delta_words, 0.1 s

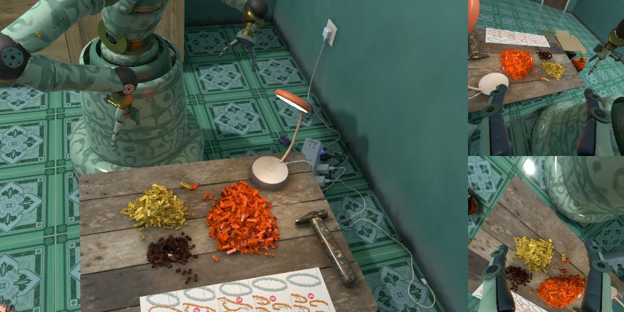R -204 808 803, -5 100 3, 49 0 87, 83, tips 0 -50 96, 0 49 97. L 78 692 990, -27 49 -83, -95 -27 15, 83, tips 0 50 96, 0 -49 97. Camera 1271, 7 73 68, 100 -10 0

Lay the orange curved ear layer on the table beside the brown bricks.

R left 3 down 21 away 1 tipaway 1 tipleft 1 L down 19 near 1
